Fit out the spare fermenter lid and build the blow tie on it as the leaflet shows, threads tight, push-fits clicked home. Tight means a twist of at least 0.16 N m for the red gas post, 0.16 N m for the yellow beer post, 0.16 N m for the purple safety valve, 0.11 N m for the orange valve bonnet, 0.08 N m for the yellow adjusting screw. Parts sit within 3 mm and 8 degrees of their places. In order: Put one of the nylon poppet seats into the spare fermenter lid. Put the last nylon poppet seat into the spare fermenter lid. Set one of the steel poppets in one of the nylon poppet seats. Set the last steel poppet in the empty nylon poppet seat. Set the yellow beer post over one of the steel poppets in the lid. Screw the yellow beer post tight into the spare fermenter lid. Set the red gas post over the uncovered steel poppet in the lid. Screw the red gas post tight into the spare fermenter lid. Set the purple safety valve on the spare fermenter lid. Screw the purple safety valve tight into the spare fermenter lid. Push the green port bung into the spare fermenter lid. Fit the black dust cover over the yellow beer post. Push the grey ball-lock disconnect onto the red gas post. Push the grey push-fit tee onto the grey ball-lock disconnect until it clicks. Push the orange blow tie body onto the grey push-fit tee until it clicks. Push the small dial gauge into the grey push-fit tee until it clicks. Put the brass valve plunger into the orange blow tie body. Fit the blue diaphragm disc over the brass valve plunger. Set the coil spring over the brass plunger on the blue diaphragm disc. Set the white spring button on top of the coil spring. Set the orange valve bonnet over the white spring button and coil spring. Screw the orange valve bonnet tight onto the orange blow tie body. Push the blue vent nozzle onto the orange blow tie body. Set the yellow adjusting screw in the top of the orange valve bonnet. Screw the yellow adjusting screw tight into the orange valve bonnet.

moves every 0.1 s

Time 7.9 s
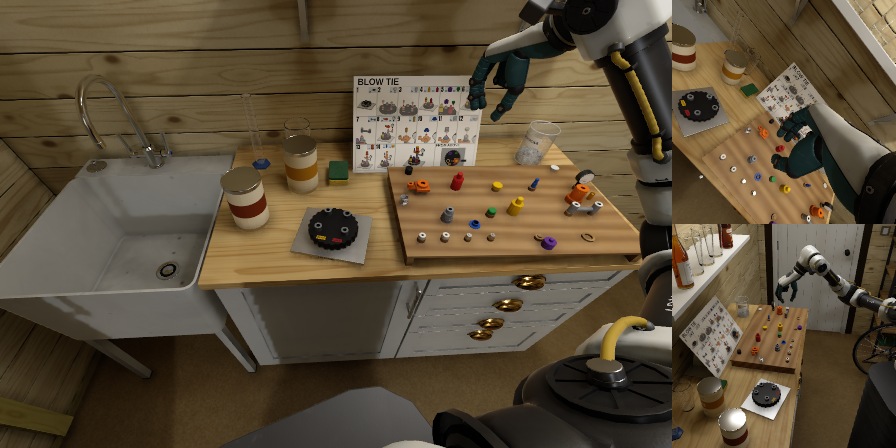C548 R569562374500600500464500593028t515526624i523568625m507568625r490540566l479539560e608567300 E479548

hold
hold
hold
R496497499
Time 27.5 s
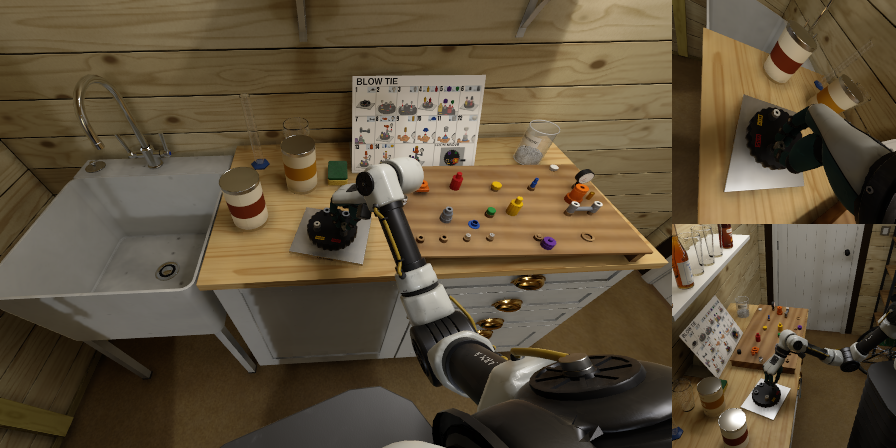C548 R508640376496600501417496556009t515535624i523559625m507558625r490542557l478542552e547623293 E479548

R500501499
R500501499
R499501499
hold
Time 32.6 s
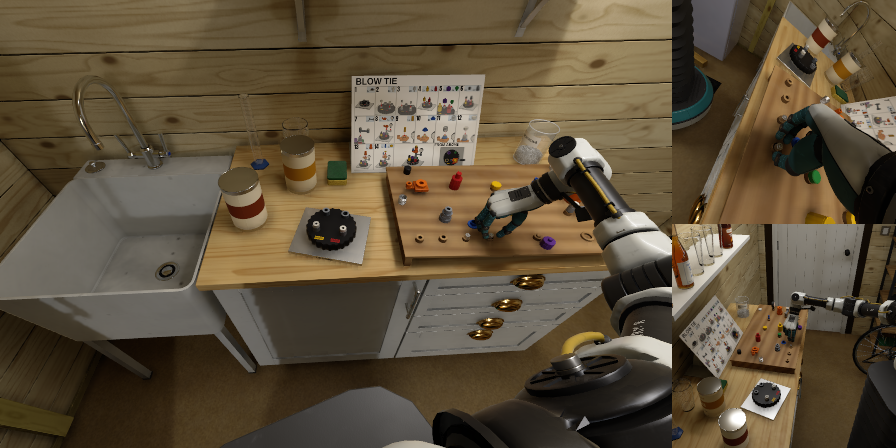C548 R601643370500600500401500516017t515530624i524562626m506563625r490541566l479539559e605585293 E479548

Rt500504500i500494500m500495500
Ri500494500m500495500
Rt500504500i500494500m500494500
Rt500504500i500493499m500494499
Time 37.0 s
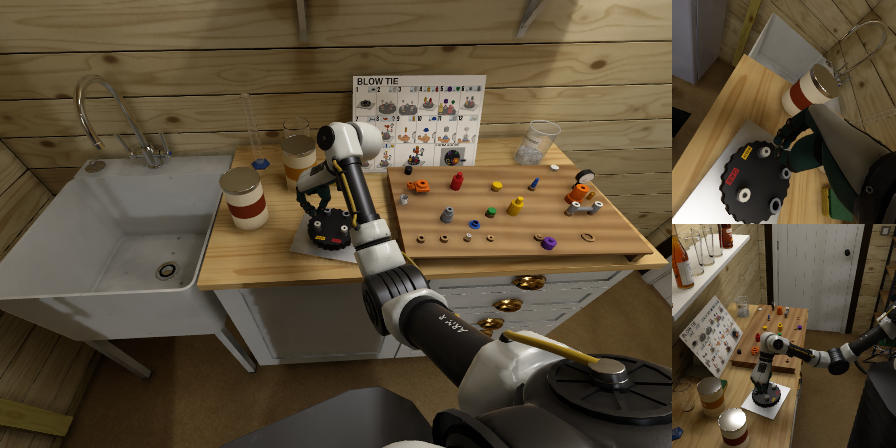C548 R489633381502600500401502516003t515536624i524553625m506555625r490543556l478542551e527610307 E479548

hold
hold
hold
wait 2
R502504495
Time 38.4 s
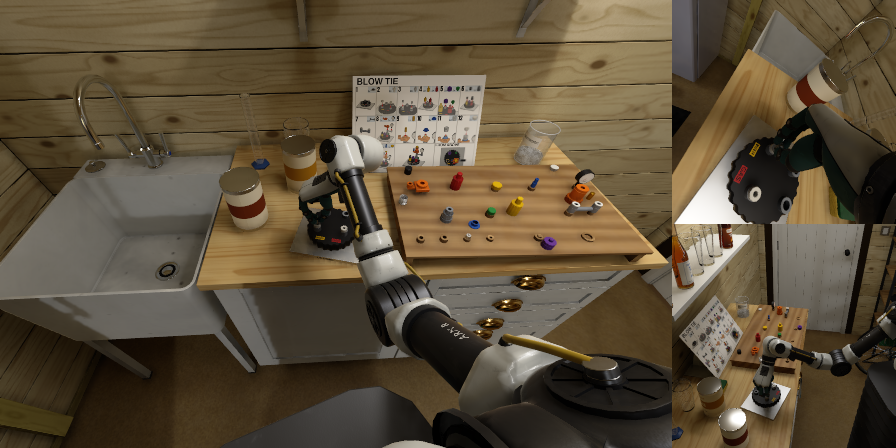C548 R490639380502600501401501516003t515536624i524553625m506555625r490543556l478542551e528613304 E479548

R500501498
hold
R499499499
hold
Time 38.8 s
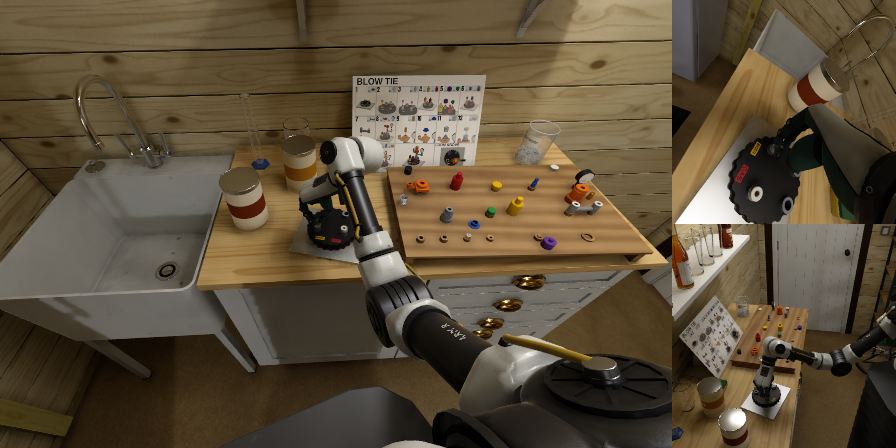C548 R491640380502600501401501516003t515536624i524553625m506555625r490543556l478542551e528613304 E479548

hold
hold
R499500498
R499501498t500507498i499497499m500496498
R500501498t500502499i500499499m500499499
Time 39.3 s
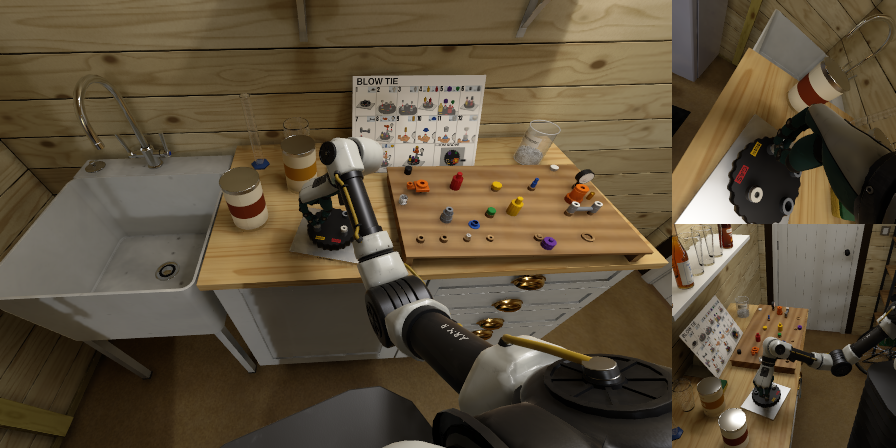C548 R490640380502600501401501516003t515536624i524553625m506555625r490543556l478542551e528614304 E479548

R500500499t500499500i500501500m500501500
Rt500497500i500503500m500503500
Rt500495500i500505500m500505500
Rt500492500i500511500m500509500r500500503l501498502
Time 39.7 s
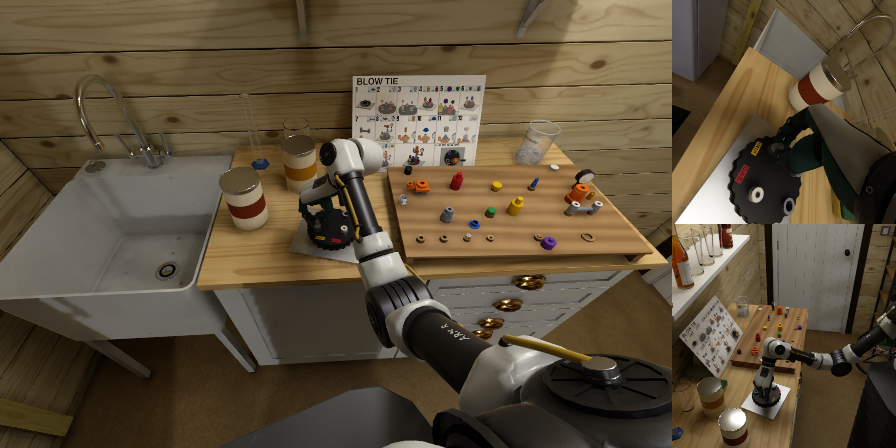C548 R490641380502600501401501516010t515533624i524557625m506558625r490543556l478542551e528614304 E479548

R500497498t500496500i500508500m500507500r500499504l501498506
R503488498r500498507l500499504
R509479498t501499500i500502500m500502500l500499502
R524479497r499500503l500500502
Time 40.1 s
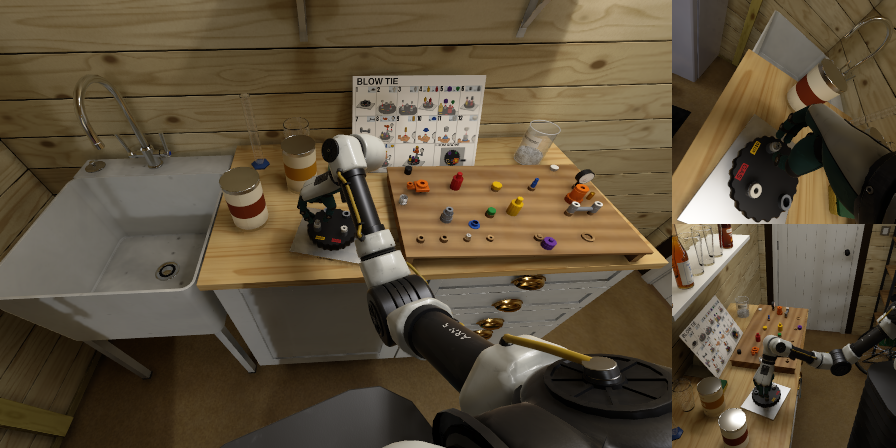C548 R492637379502600501401501516022t515529624i524565625m506565625r490540563l478540556e530613305 E479548

R540487494r500500502
R552495493r500500502l500500502
R556497493500500501500l500500502
R556498493
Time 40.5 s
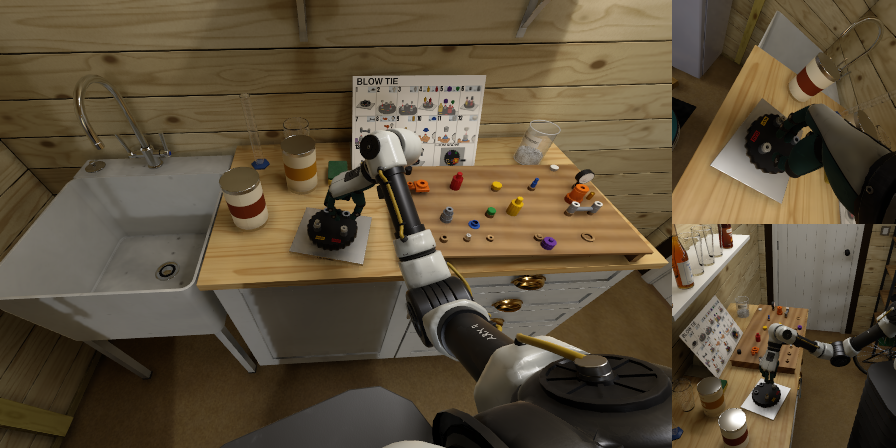C548 R511634377501600501401501516023t515528624i524566625m506566625r490541565l478539558e549615304 E479548

R556499493
R556499493l501500501
R555499493
R556498493
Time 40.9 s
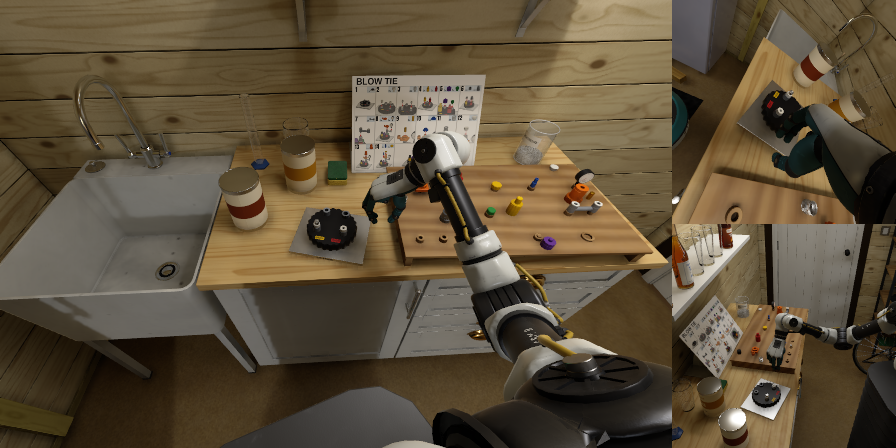C548 R534634375501600501401501516023t515528624i524566625m506566625r490541566l479539560e574610300 E479548

R557499493499500500500
R557499493
R556499493
R556498493
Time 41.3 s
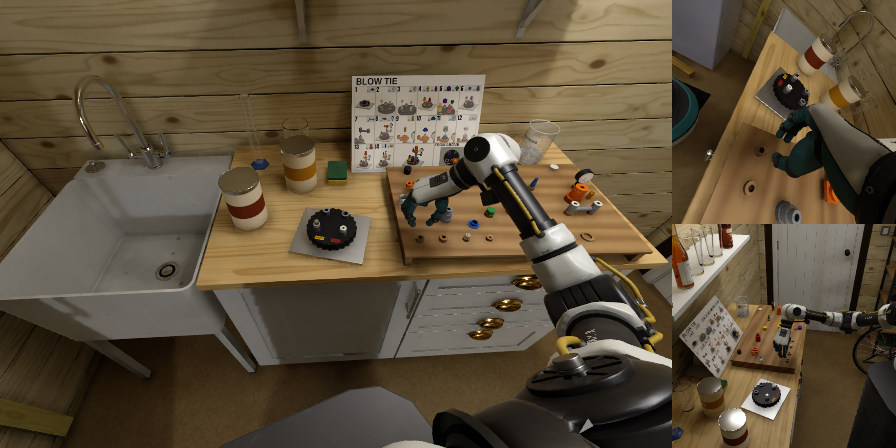C548 R558634373501600500401501516023t515528624i524566625m506566625r490541566l479539560e596598294 E479548

R556498493
R554498493500500501500
R549500494
R536506495
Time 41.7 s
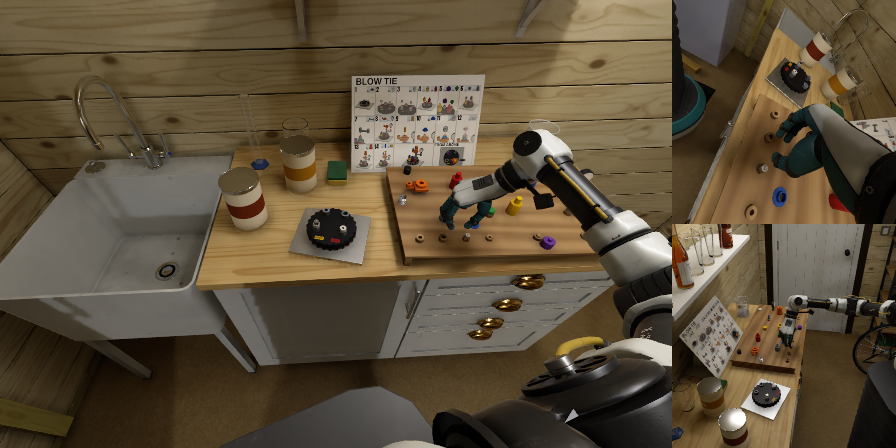C548 R580634370500600500401500516023t515528624i524566625m506566625r490541566l479539560e608583290 E479548

R521511497
R508509498
hold
hold
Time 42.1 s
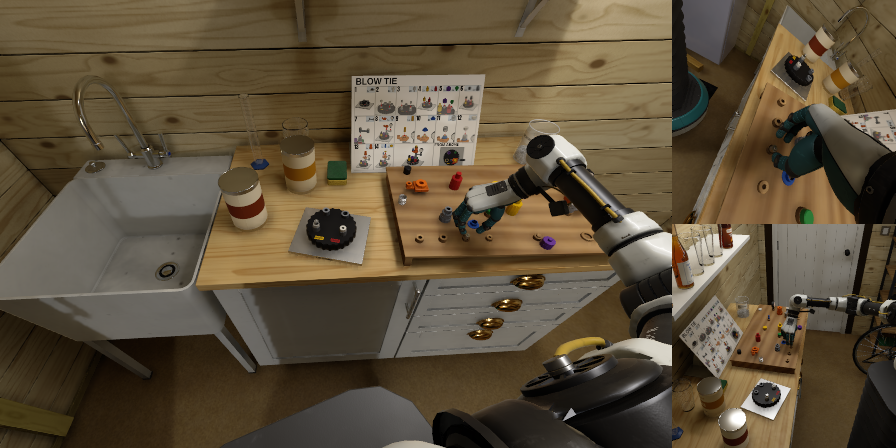C548 R586638370500600500401500516023t515528624i524566625m506566625r490541566l479539560e608583290 E479548

hold
hold
R499503499
R499508499
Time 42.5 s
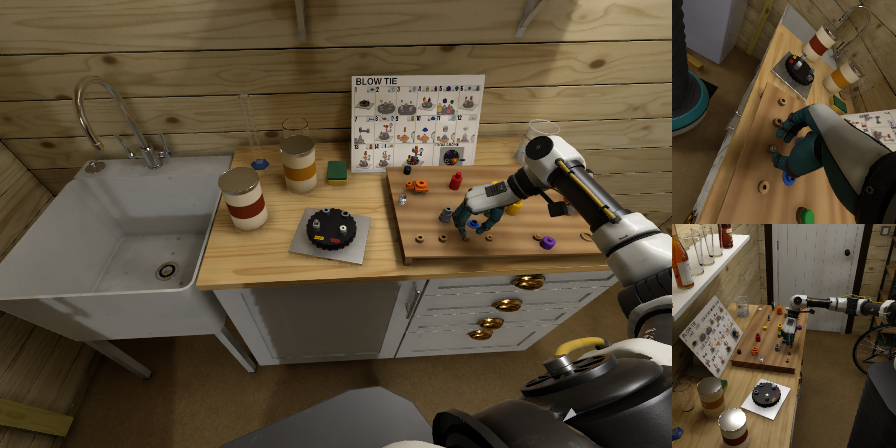C548 R586639370500600500401500516023t515528624i524566625m506566625r490541566l479539560e608584290 E479548

R499510499
R499509499t500503500i500496500m500495500
R499506499
R499503499t500503500i500496500m500495500
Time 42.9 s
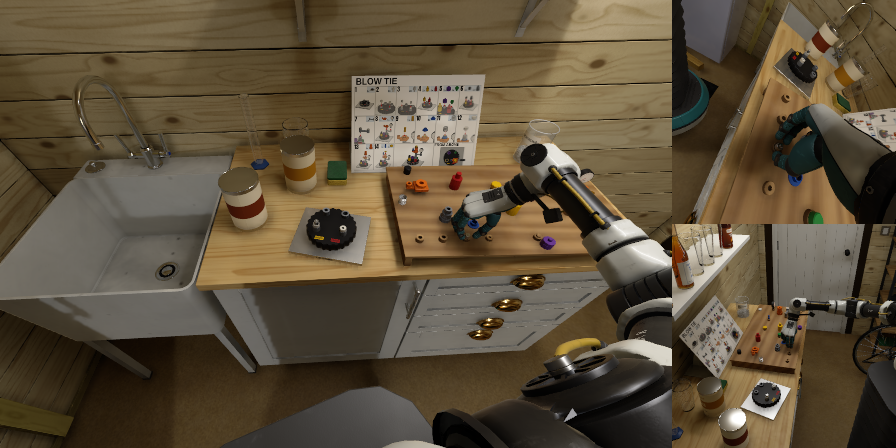C548 R586643370500600500401500516017t515530624i524562625m506562625r490541566l479539560e606587290 E479548

R499500499t500503500i500496500m500495500
Ri500496500m500495500
Rt500503500i500496500m500495500
Rt499503500i500495500m500495500
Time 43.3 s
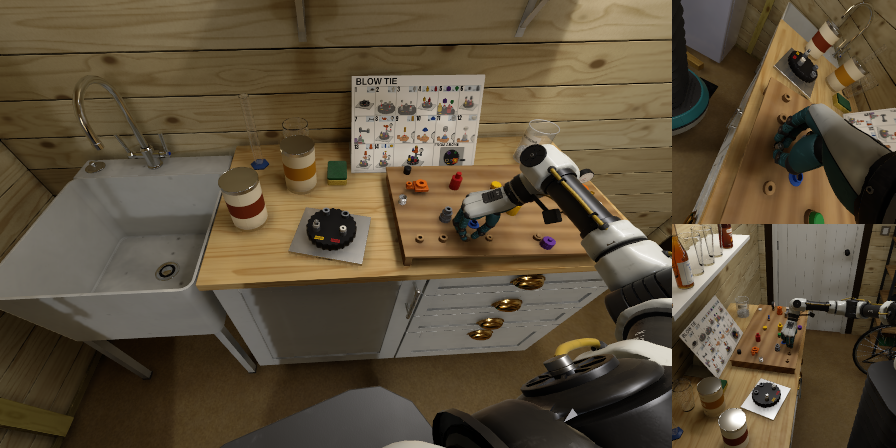C548 R586643370500600500401500516008t516533624i524558625m506556625r490541566l479539560e606587290 E479548

Ri500495500m500495500
Rt500503501i499495500m500499500
Rt500501500i499497500m500499499
Rt500505498i499499499m500497498l500500499
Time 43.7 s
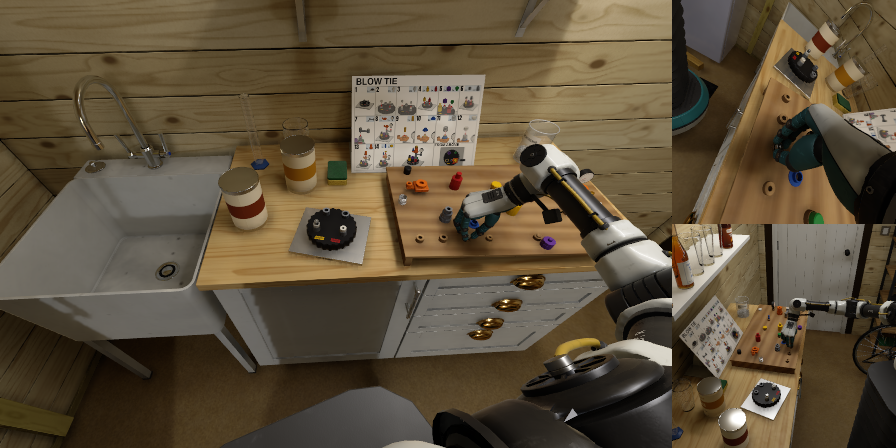C548 R586643370500600500401500516005t515534625i524554626m506555626r490541566l479539560e606587290 E479548

R499494499t501509497i499497498m500495498r500500497l500500497
R499490499t501508497
R499484499t501506498r500500497l501500497
R499482498t500506498r500500497
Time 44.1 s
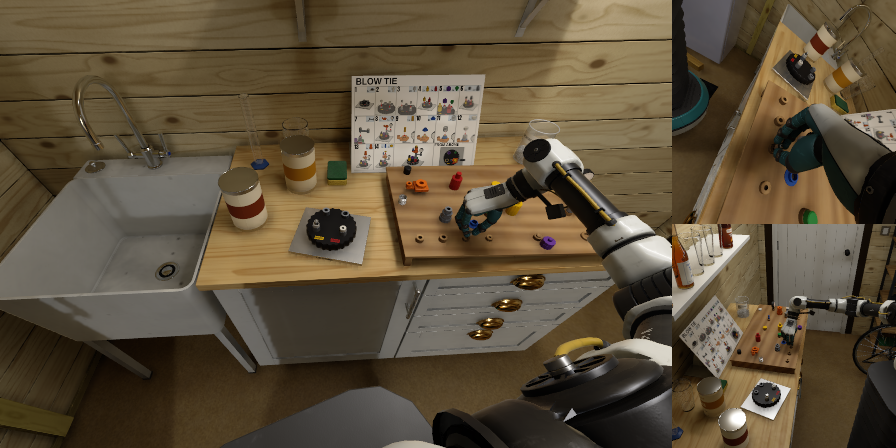C548 R586639370500600500401500516004t515535624i524554625m506554625r490540562l479539556e607585290 E479548

R499482498l500500498
R499484499r500500497l500500498
R499489499
Rr500501497l500501498
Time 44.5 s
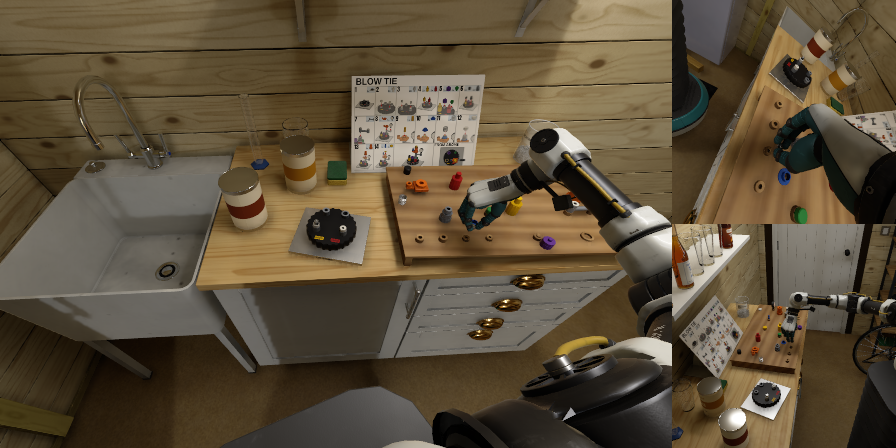C548 R586634370500600500401500516004t515535624i524554625m506554625r490540559l479540554e609581290 E479548

hold
hold
R487498500500503500500r499501499l500501499
R472497502500507500500
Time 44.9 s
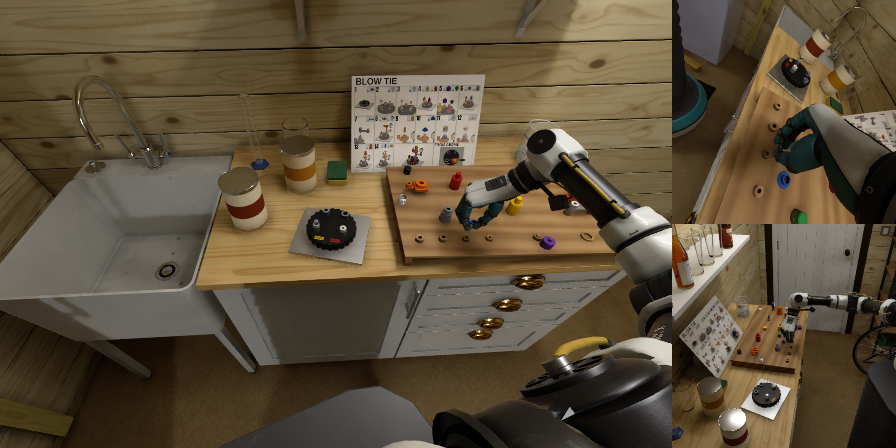C548 R583634370500600500402500519004t515535624i524554625m506554625r490542557l478541552e609581289 E479548

R457496503500512500500
R447495504500515500500
R442495505501516500500
R439495506501517500500r500501499l500500499
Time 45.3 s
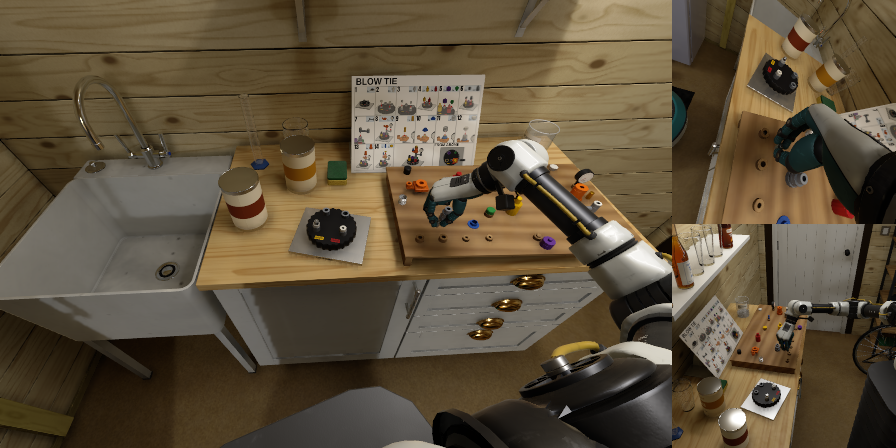C548 R562633372500600500408500539004t515535624i524554625m506554625r490542557l478541552e607588288 E479548

R439495506501517500500i499498499
R439495506501517501500
R441495506501517500500
R441496506501517500500
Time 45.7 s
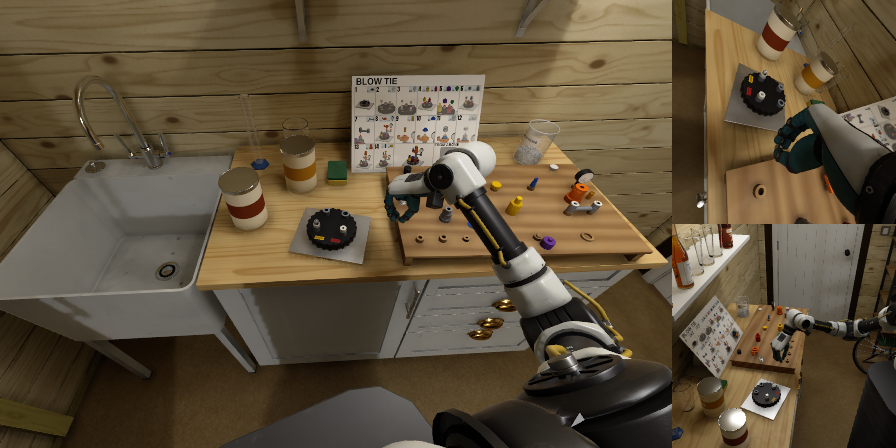C548 R537631375500600501420499560004t515535624i523555625m506554625r490543556l478541551e587609291 E479548

R440496505501517500500
R440495505501517500500t499508498i500496499m499495498
R446495504501517500500t500509497m499495497
R454497503500516499500t500510497
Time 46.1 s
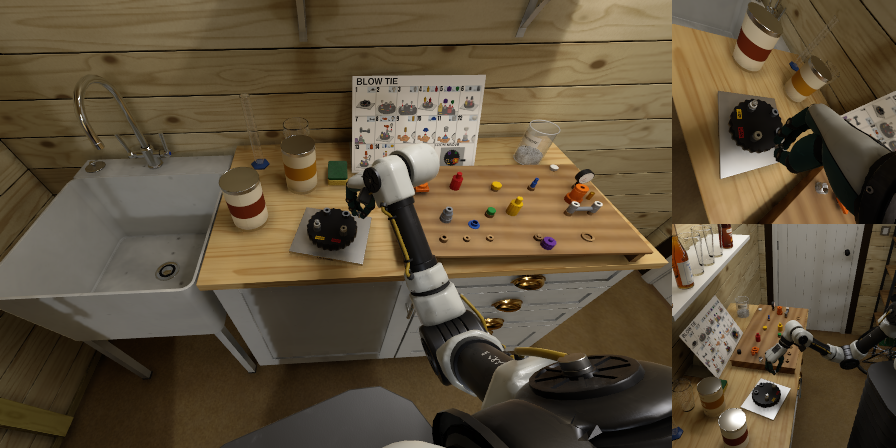C548 R515630377499600502437498577003t515536624i524554625m506554625r490543556l478541551e551623293 E479548

R468504502500510499500i499496498m500494497
R481509501t500508498i499497499m500495498
R493509500t499506498
hold
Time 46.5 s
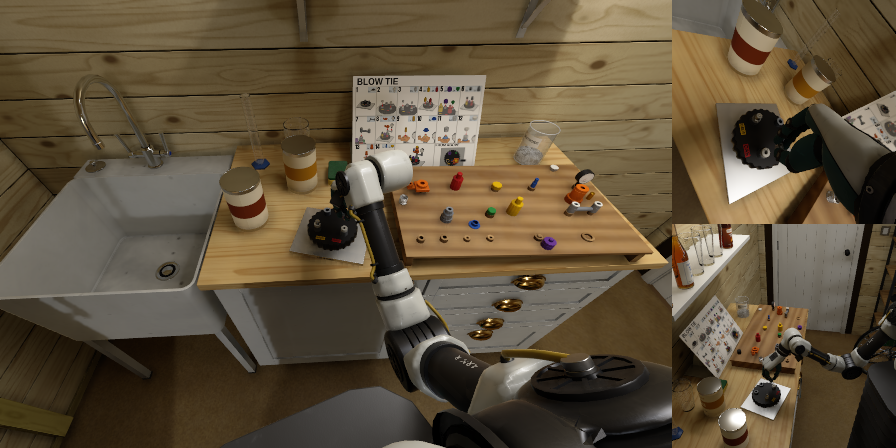C548 R508633378500600502441498581003t515536624i524554625m506554625r490543556l478541551e537624291 E479548

hold
R499498498i499498499
hold
hold
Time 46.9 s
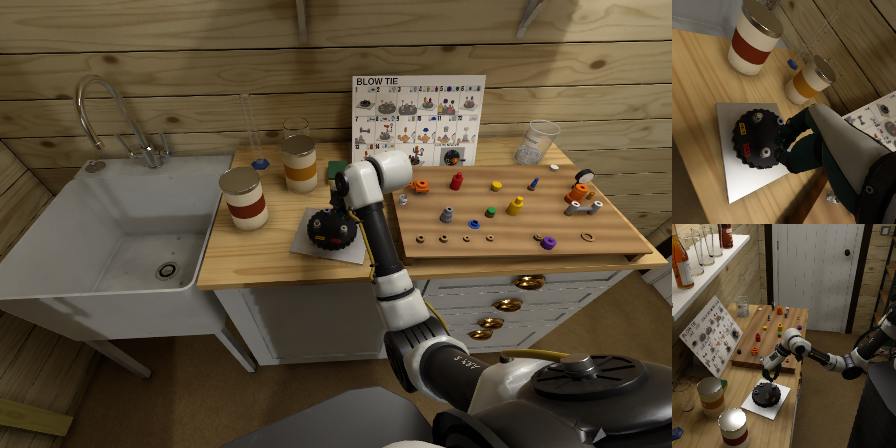C548 R508633378500600502441498581003t515535624i524554625m506554625r490543556l478541551e536624291 E479548

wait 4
R500498499
hold
hold
hold
R499504495501500500500
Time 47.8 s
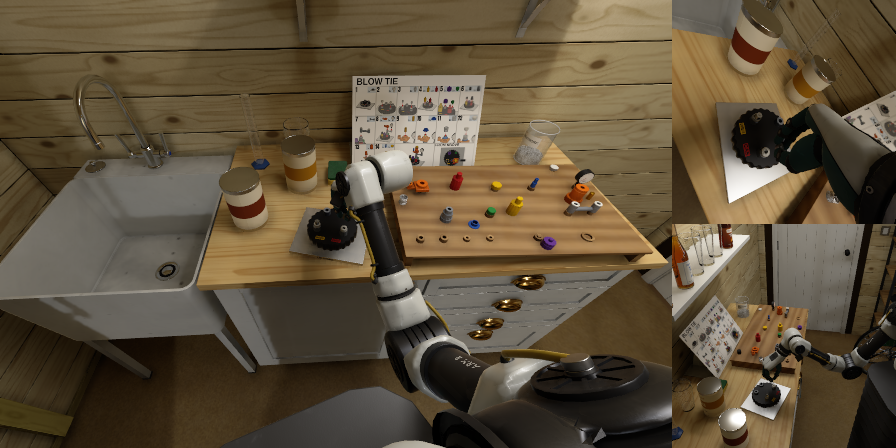C548 R508633378500600502441498581003t515535624i524554625m506554625r490543556l478541551e536624291 E479548

R499509492
R499511492501500501500
R499509496
R499506498
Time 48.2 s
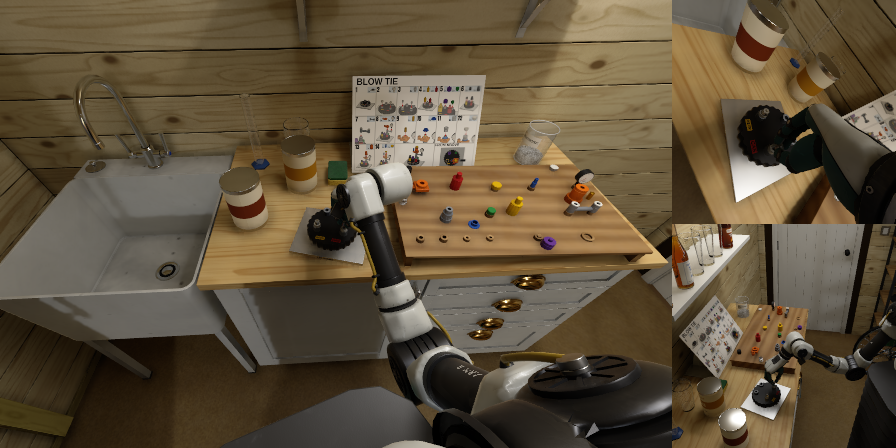C548 R508638376499600503441497581003t515535624i524554625m506554625r490543556l478541551e537626287 E479548

R499502499
R499501499
R499501499
R499501499
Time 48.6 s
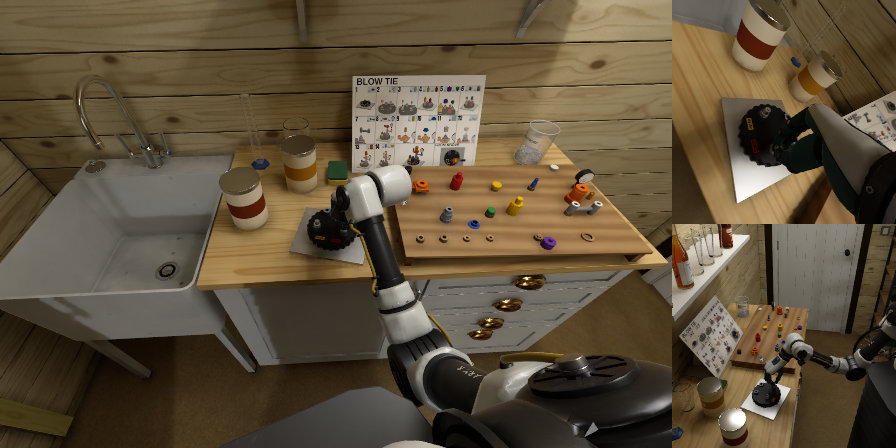C548 R508639376499600503441497581003t515535624i524554625m506554625r490543556l478541551e537626286 E479548

R500501499
hold
hold
hold
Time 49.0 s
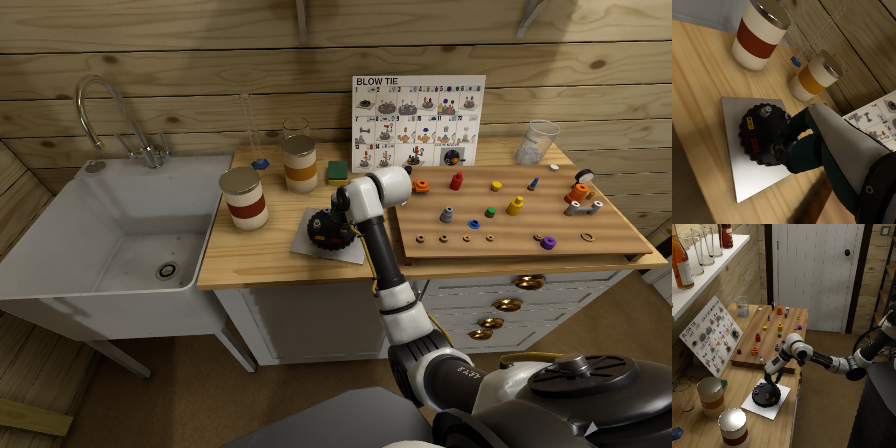C548 R508640376499600503441497581003t515535624i524554625m506554625r490543556l478541551e538627286 E479548

R499500499
R499501499t499505499i500498500m500496499
R499501498t500502500i500499500m500499500
R499500498t500499500i500501500m500501500
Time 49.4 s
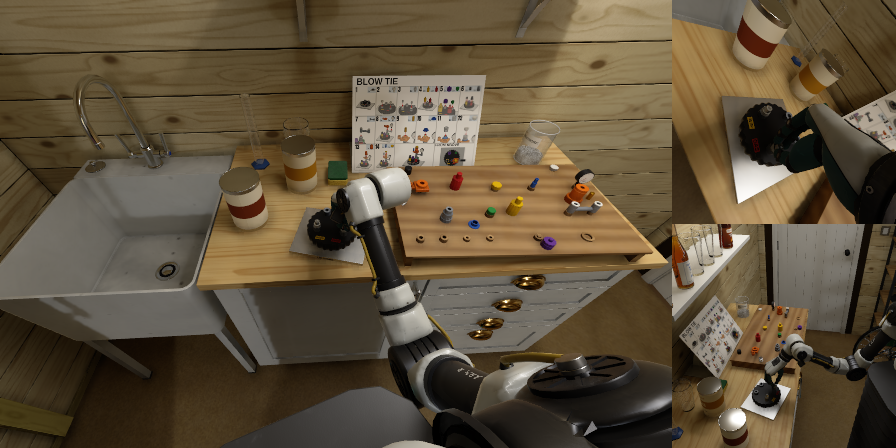C548 R508641376499600503441497581004t515535624i524554625m506554626r490543556l478541551e538627286 E479548

Rt500497500i500503500m500503500
Rt500495500i500505500m500505500
Rt500493500i500510500m500512500r500499502l500500503
R500498499t500496500i500507500m500511499r500497504l500499503
